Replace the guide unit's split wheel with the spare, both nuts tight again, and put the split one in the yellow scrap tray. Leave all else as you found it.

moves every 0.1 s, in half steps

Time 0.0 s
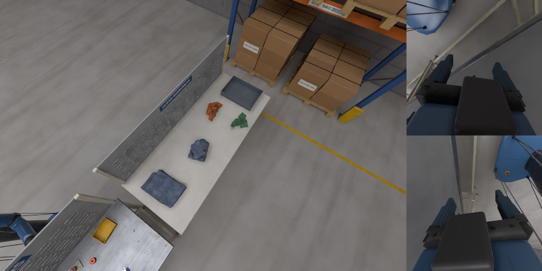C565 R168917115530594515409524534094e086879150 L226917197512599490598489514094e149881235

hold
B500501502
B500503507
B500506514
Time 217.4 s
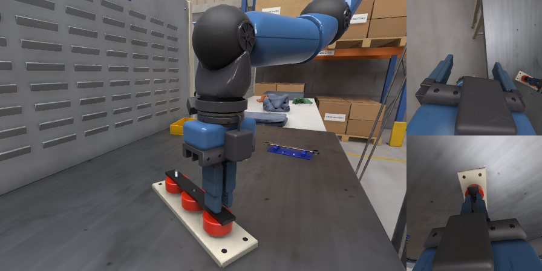C516 R510549318500600500414500449012e566475373 L577494243465586463423496564094e634504303

R500502502500610500500
R500502502502612500500
R500502502502610500500
R502502502500610500500
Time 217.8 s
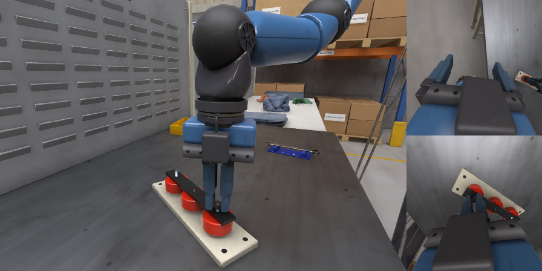C516 R510549318500600500405500531012e566474373 L577494243465586463423496564094e634504303

R502502502500610500500
R502502502500610500500
R502502502500610500500
R502502500500610500500
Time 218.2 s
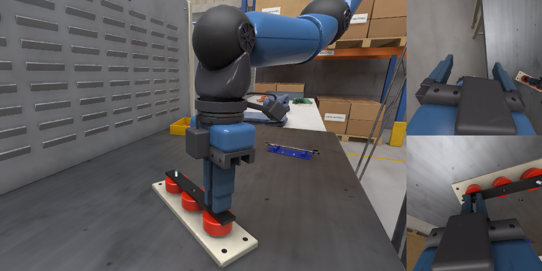C516 R510549319500600500461500592012e566475373 L577494243465586463423496564094e634504303

R502502500500610500500
R502502500500610500500
R502502500500610498500
R502502500500610500500
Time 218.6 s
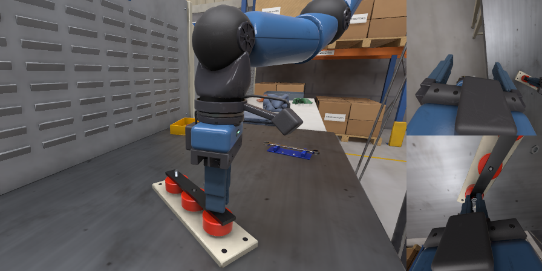C516 R510549319500600500543500590012e566474373 L577494244465586463423496564094e634504303

R502502500500610500500
R502502498500610500500
R502502498500610500500
R502502498498610500500
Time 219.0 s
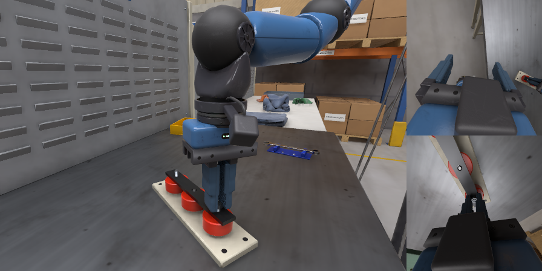C516 R510549319500600501596500527012e566474373 L577494244465586463423496564094e634504303

R500502498498608500500
R500502498500610500500
R500502498500602500500
R500502498500562500500
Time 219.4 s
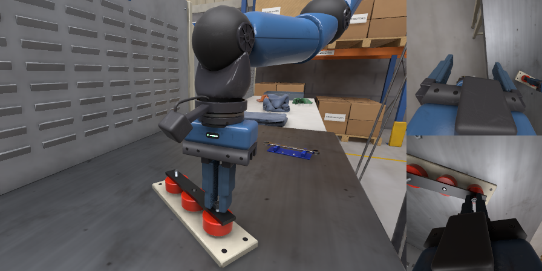C516 R510549319500600500585500448012e566474373 L578494244465586463423496564094e634504303

R500502498500522500500
hold
hold
R500502498500498500510
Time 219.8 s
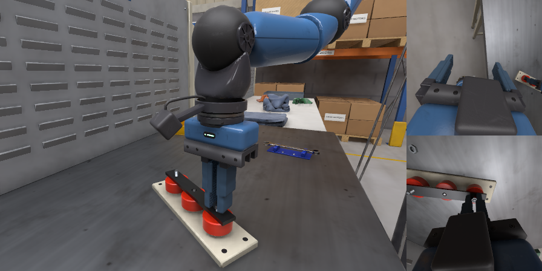C516 R510549319500600500580500439012e566474373 L577494244465586463423496564094e634504303

R500502498500498500509
hold
hold
R500498500500492500500
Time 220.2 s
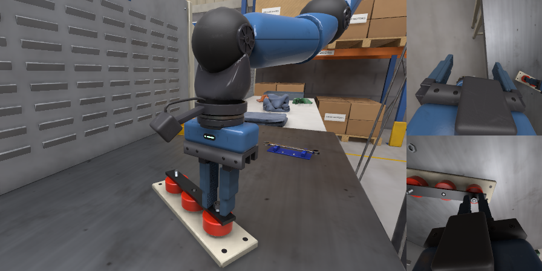C516 R510550318501600501580500441021e566474373 L577494243465586463423496564094e634504303

R500498500500450500500
R500498500498408500500
R500498500498392500500
R500500502500388500500
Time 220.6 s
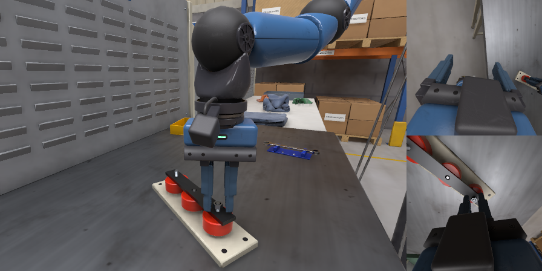C516 R510550319500600500600500505021e566474373 L577494244465586463423496564094e634504303

R500500500500386500500
R500500500500386500500
R500498500500388500500
R500498500500388500500
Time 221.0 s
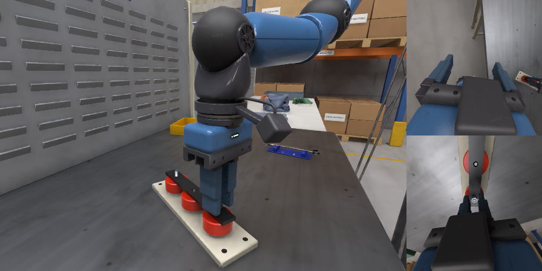C516 R510550319500600500560500580021e566474373 L577494243465586463423496564094e634504303

R500500500500386500500
R500500500500386500500
R500500500500388500500
R502500500500388500500
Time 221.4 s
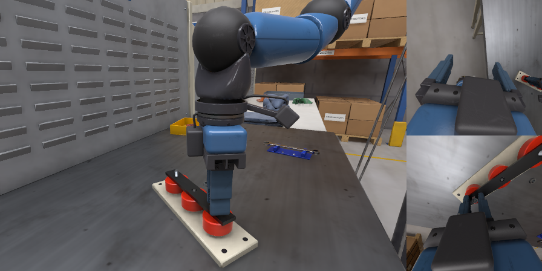C516 R510550318500600500478500597021e566474373 L577494243465586463423496564094e634504303

R502498500500388498500
R500498500500388498500
R500498502500388500500
R500500502500386500500
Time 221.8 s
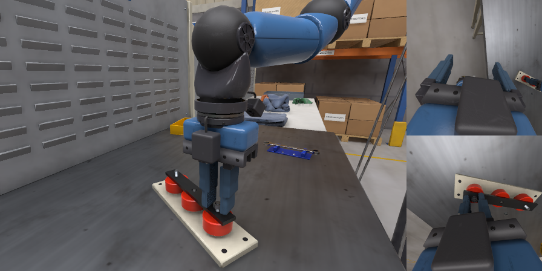C516 R510550319500600500411500546021e566474373 L577494243465586463423496564094e634504303

R500500500500386500500
R500498500500388500500
R500500500500388500500
R500500500500388500500
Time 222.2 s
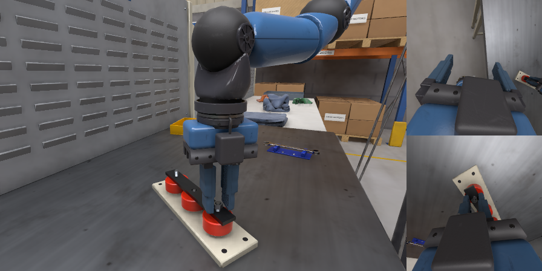C516 R510550319500600500408500461021e566474373 L577494243465586463423496564094e634504303

R500498500500388500500
R500498500500386500500
R500500500500386500500
R500500500500396500479
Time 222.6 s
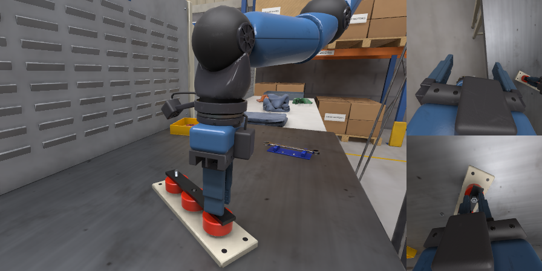C516 R510550319500600501470501405021e566474373 L577494243465586463423496564094e634504303

R500498500500436500500
R500498500500478500500
hold
hold
hold
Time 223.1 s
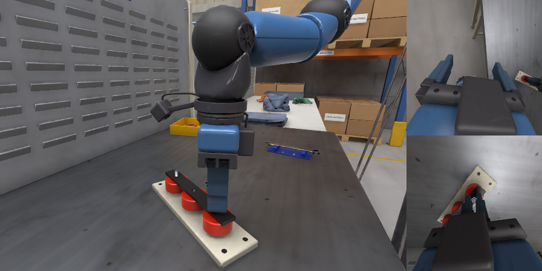C516 R510549319500600501488501401012e566474373 L577494244465586463423496564094e634504303

R502500500498508500500
R502500500498548500500
R502500500500592500500
R500500500500610500500
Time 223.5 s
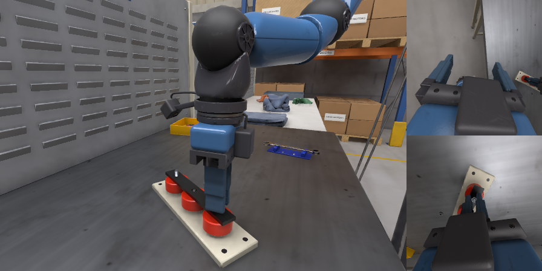C516 R510549319500600500453500412012e566475373 L577494244465586463423496564094e634504303

R500500500500612500500
R500500498500612500500
R500500498500612500500
R500500498500614500500
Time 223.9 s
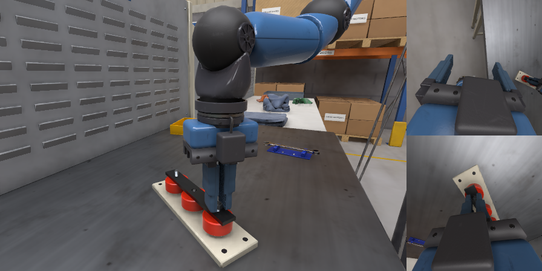C516 R510550319500600500402500478012e566474373 L577494244465586463423496564094e634504303

R500500498500614500500
R500500498500612500500
R500500498500612500500
R500500498500612500500
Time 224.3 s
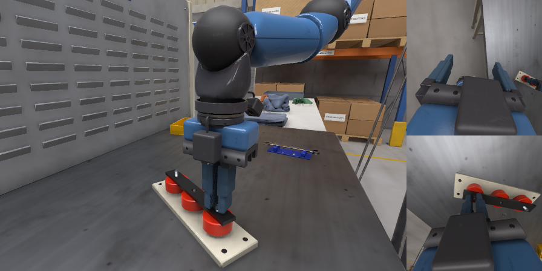C516 R510550319500600501421500561012e566474373 L577494244465586463423496564094e634504303

R500500500500612500500
R498500500500614502500
R498500500500614502500
R498500500500612502500
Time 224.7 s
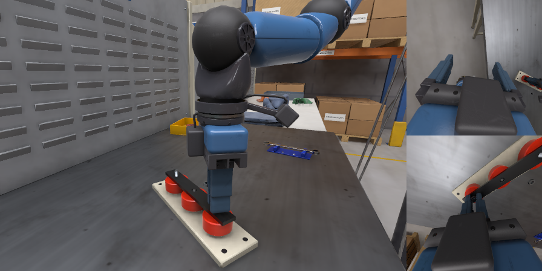C516 R510550319500600501496499600012e566474373 L577494243465586463423496564094e634504303

R498500500500612500500
R498500500500614500500
R500500500500614502500
R500500500500614502500
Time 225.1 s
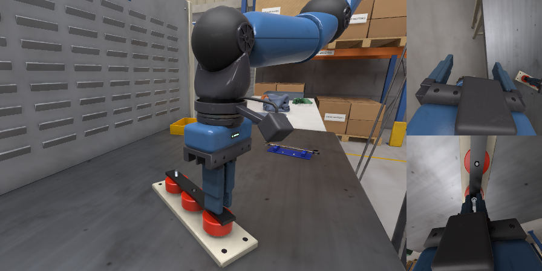C516 R510550318500600500574500567012e566474373 L577494243465586463423496564094e634504303

R500500500500612500500
R500500500500612500500
R500500500500614500500
R500500500500614500500
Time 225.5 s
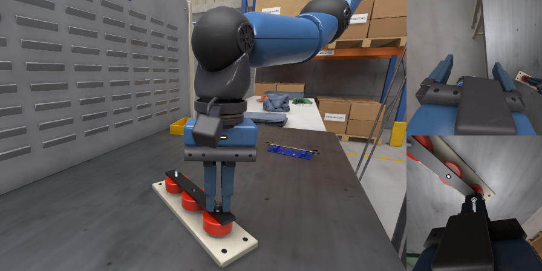C516 R510550318500600500599500486012e566474373 L577494244465586463423496564094e634504303

R500500500500604500500
R500500500500564500500
R500500500500522500500
hold
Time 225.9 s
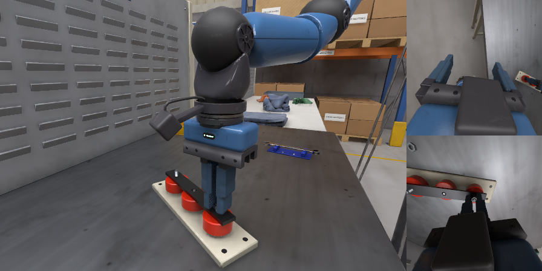C516 R510550318500600500580500440012e566474373 L577494244465586463423496564094e634504303

hold
R500500500500500500510
R500500500500500500509
hold
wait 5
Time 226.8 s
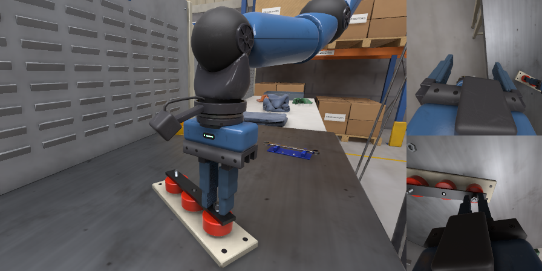C516 R510550318500600500580500440021e566474373 L577494244465586463423496564094e634504303

R500500500500492500500
R502500500500450500500
R502498500500408500500
R500498502500392500500
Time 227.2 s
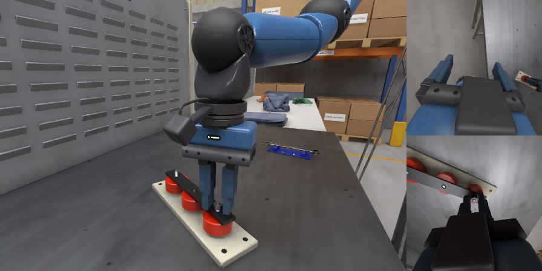C516 R510550318501600500596500473021e566474373 L577494243465586463423496564094e634504303

R500500502500388500500
R500500500500386500500
R500500500500386500500
R500498500500388500500
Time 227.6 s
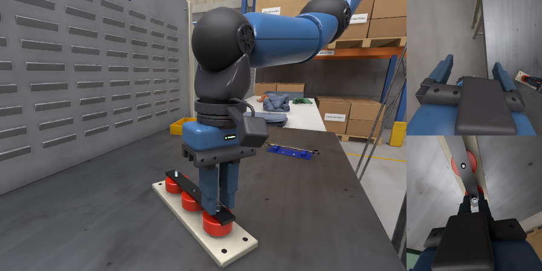C516 R510550319500600500583500556021e566474373 L577494243465586463423496564094e634504303

R500498500500388500500
R502500500500388500500
R502500500500388500500
R500500500500386498500
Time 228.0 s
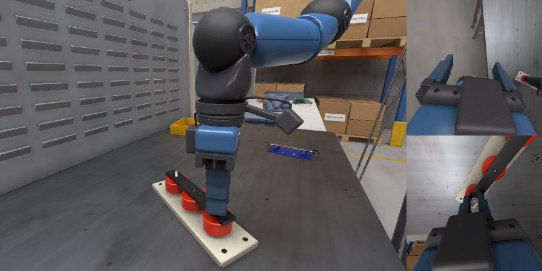C516 R510550318500600500511500599021e566474373 L577494243465586463423496564094e634504303

R500500500500386498500
R500498500500388500500
R500500502500388500500
R500500500500386500500
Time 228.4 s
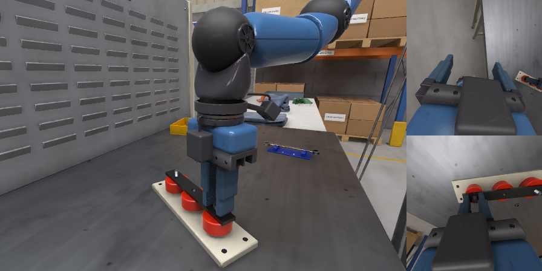C516 R510550319500600500430500572021e566474373 L577494243465586463423496564094e634504303

R500498500500386500500
R500498500500388500500
R500500500500388500500
R500500500500386500500
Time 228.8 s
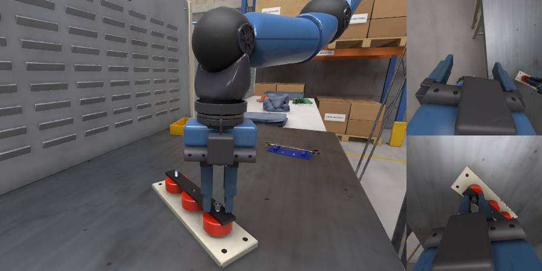C516 R510550318500600500400500493021e566474373 L577494243465586463423496564094e634504303

R502498500500386500500
R502498500500388500500
R500500500500388500500
R500500500500388500500
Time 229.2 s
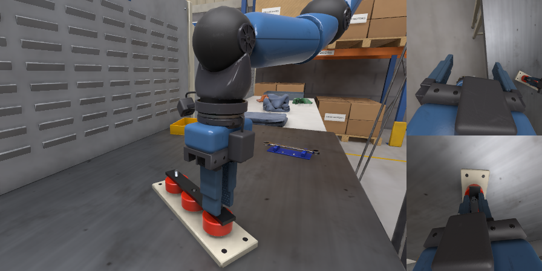C516 R510550318500600500441500419021e566474373 L577494244465586463423496564094e634504303

R500500502500396500479
R500500502500436500500
R500500500500478500500
hold
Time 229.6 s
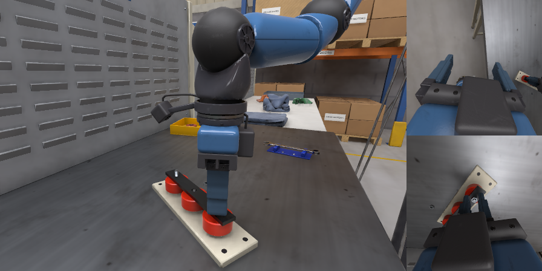C516 R510550319500600500488500401019e566474373 L577494243465586463423496564094e634504303

hold
hold
R500498500500508500500
R500498500500548500500
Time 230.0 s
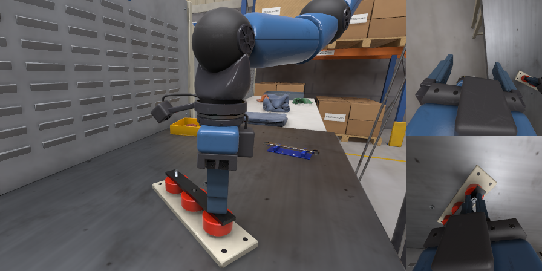C516 R510550319500600500486500401012e566474373 L577494244465586463423496564094e634504303

R500498500500592500500
R500498500500610500500
R500498500500612500500
R500498500500612500500
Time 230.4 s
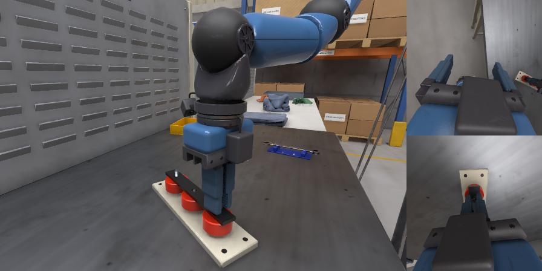C516 R510550319500600500420500440012e566474373 L577494244465586463423496564094e634504303

R500498500500612500500
R500498498500612500500
R500498498500612500500
R500498500500614500500
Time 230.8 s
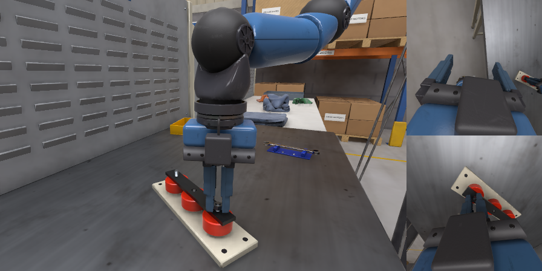C516 R510550319501600500402500522012e566474373 L577494244465586463423496564094e634504303

R500498500500614500500
R500498500500612500500
R500498500500612502500
R500498500500614502500
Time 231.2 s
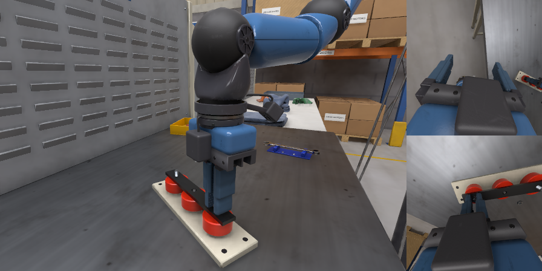C516 R510550319500600500454500589012e566474373 L577494243465586463423496564094e634504303

R500498500500614500500
R500498500500612500500
R500498500500612500500
R500498500500612500500
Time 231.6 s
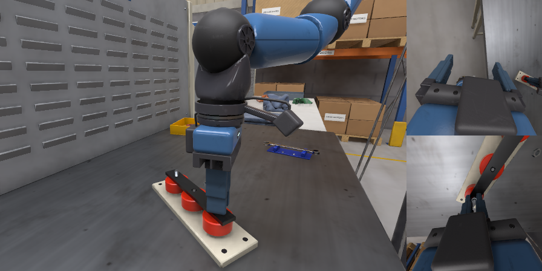C516 R510550319500600500539500592012e566474373 L577494243465586463423496564094e634504303

R500498500500612500500
R500498500500614500500
R500498500500614500500
R500498500500614500500
